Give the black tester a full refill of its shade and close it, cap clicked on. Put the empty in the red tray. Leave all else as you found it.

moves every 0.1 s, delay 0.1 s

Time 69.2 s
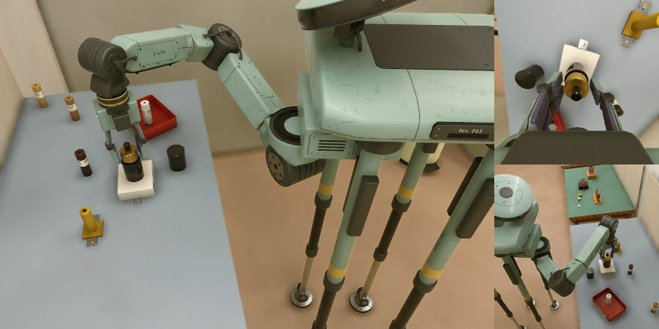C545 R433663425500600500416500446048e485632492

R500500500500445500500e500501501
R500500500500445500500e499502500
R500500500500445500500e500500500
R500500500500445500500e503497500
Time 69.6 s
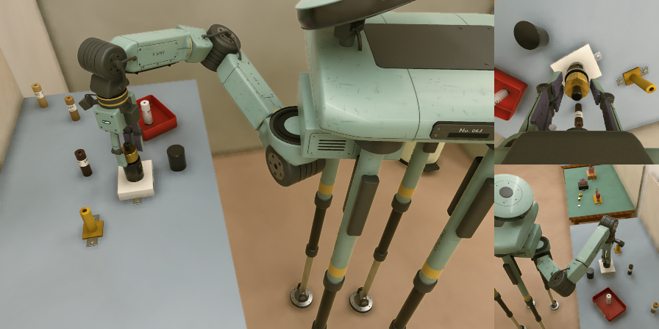C545 R433662425500600500490500400048e484633492

R500500500500444500500e500500500
R500500500500445500500e500500500
R500500500500445500500e499501500
R501500500500446500500e500501500
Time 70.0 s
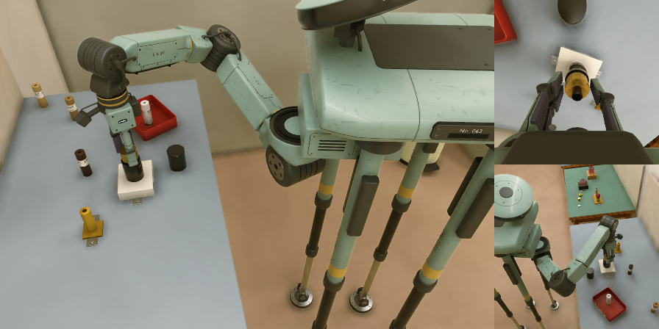C545 R433663425500600500565500424048e485633492

R500500500500445500500e500500500
R500500500500448500500e500500500
R500500500500459500500e503495500
R500500500500471500478e504495500
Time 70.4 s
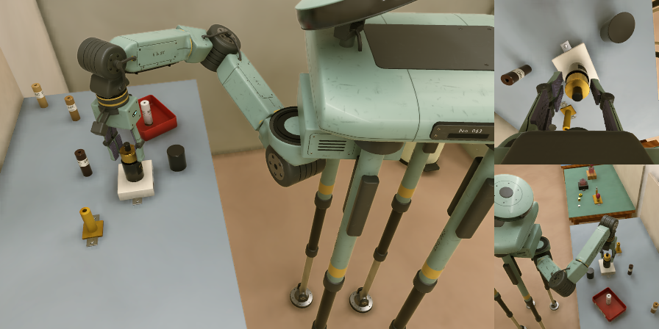C545 R433663425500600500600500490048e485632492

R500500500500485500500
R500500500500493500500
hold
hold
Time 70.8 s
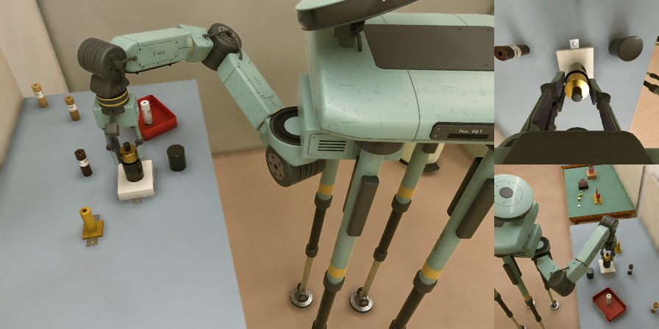C545 R434663425500600500599500511037e485632492

hold
hold
R499500500500509501500
R499500500500520501500
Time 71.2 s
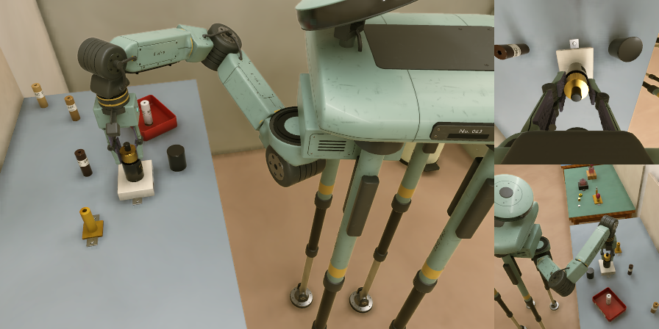C545 R434663425500600500599500511036e485632492

R499500500500535501500
R499500500500546501500
R499500500500552500500e509486498
R499500500500553500500e505492499
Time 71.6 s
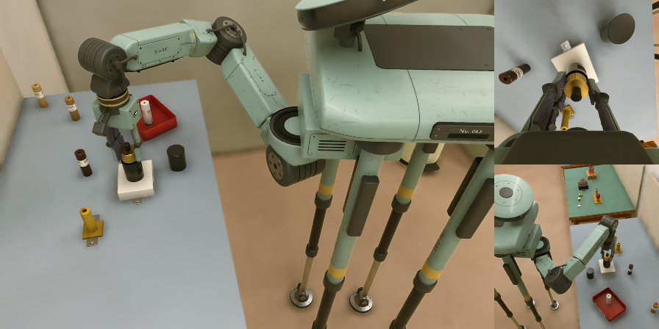C545 R434663425500600500594500467036e489626492

R499500500500554500500e502496499
R499500501500554500500e501498499
R499500501500553500500e500500500
R499500501500554500500e499501500
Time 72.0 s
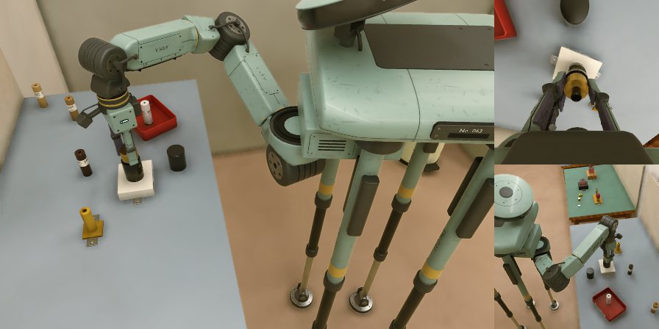C545 R434663425500600500536500407036e491624491

R499500501500554500500e499501500
R499500501500553500500e501498499
R500500500500543500500e502496499
R500499500500530500500e498502500
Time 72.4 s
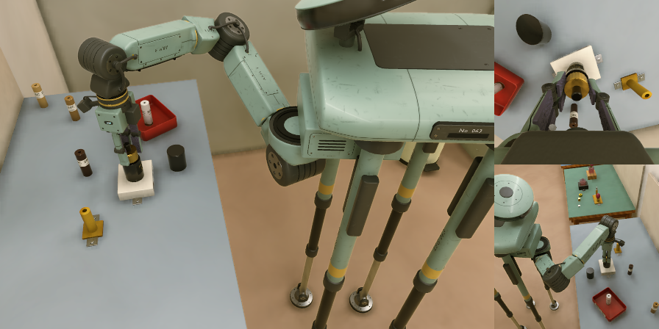C545 R433663425500600500465500406038e491624491

R499499501500516500500
R500500501500507500500e498503500
hold
hold
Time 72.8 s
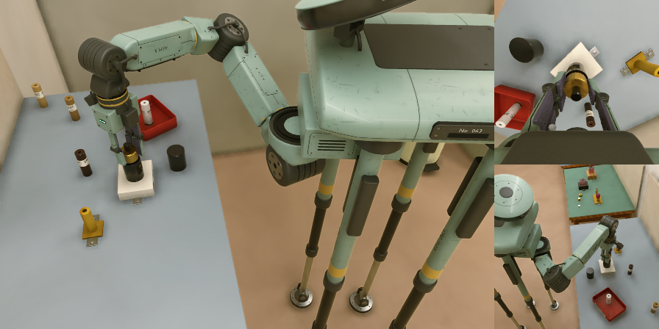C545 R433663425500600500448500415036e489626492

R500500500500515500500
R500500500500528500500e504494499
R500500500500535500500e501498500
R500500500500533500500
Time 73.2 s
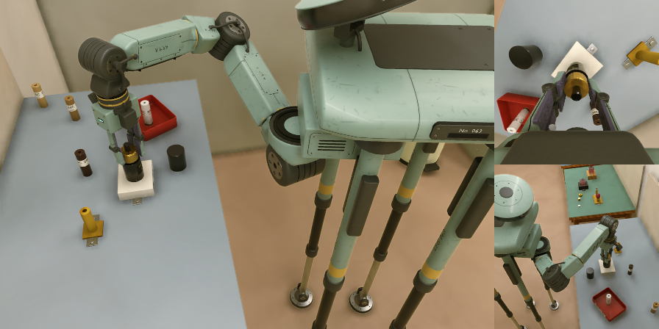C545 R433663425499600500429500430037e490624492

R500500500500523500500
hold
hold
R500500500500502500515
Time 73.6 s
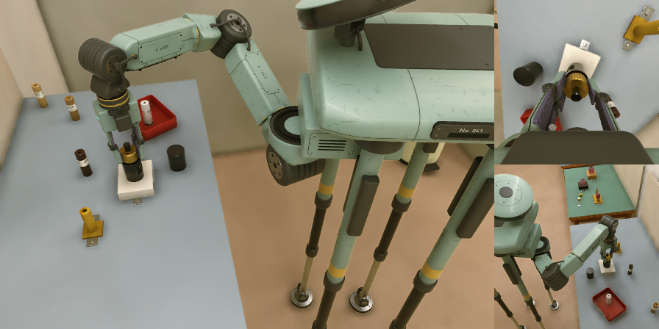C545 R433663425500600500414500449036e491622491

hold
hold
hold
hold
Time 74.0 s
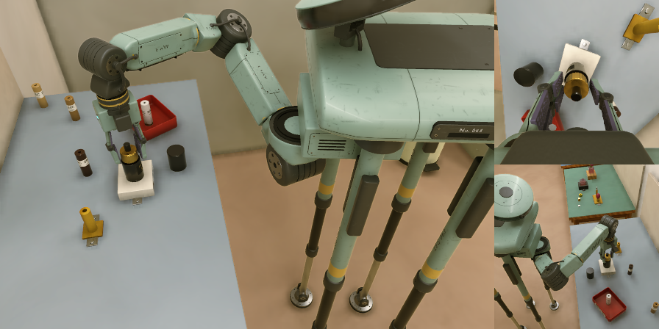C545 R433663425500600500413500450052e492622491

hold
R500498500
R500490500
R500480500e498497496
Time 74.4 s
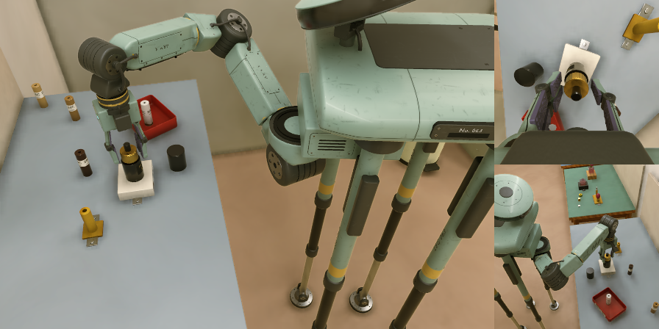C545 R433661425500600500413500450052e492621491

R500472500e491503496
R502470501500500500521e491504497
R513478509
R525486517
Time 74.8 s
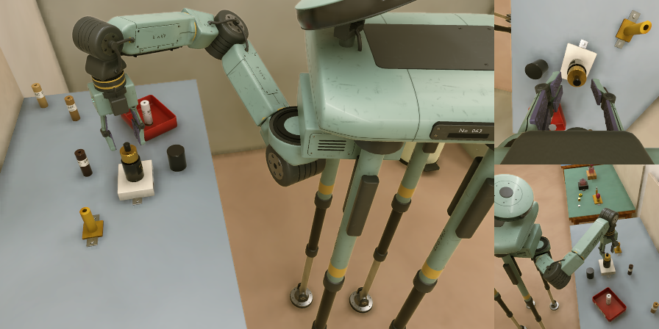C545 R435650426500600500413500450055e491622490

R534496523
R537503525
R535514524
R532523521
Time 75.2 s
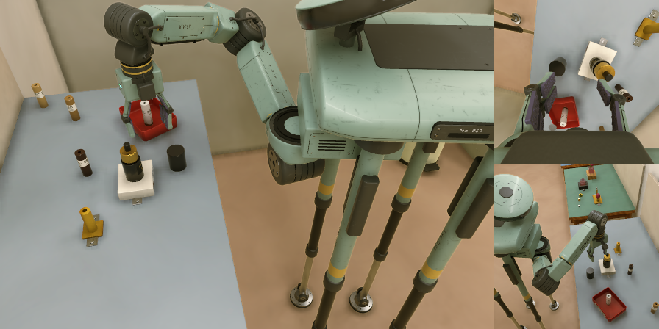C545 R450651436499600500413499450072e505626499

R523531515
R514535510e519517513
R507530505e518504506
R503521502e512500503
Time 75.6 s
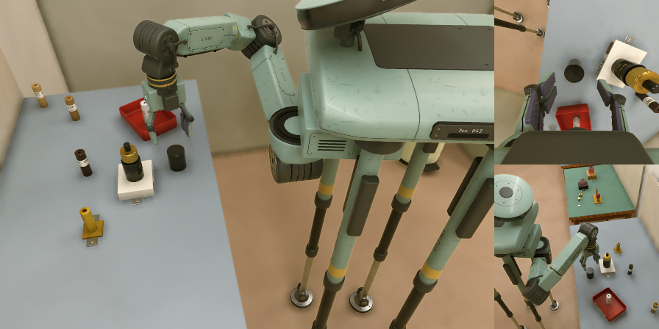C545 R457664441499600500413500450072e514632505

R501510500e504500501
R500505500e501502501
Re501501501
hold
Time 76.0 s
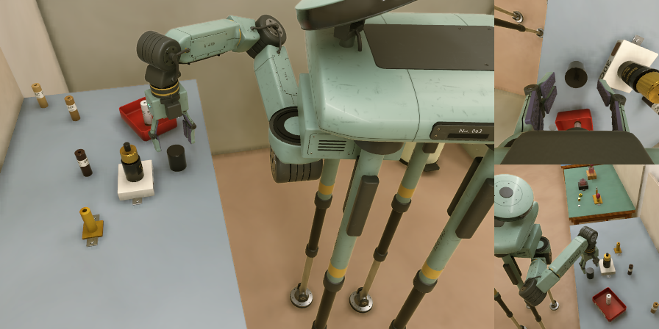C545 R457667441500600500413500450073e515632505

hold
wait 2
R500509500500500500485
R500518500
R501525499
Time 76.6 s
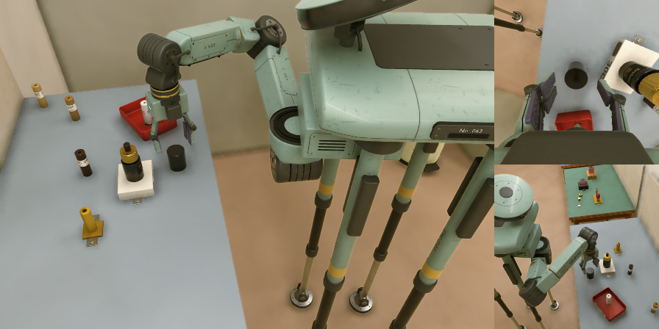C545 R457671441500600500413500450069e515634506

R501526499
R501524500
R500519500500500500476
R500511500
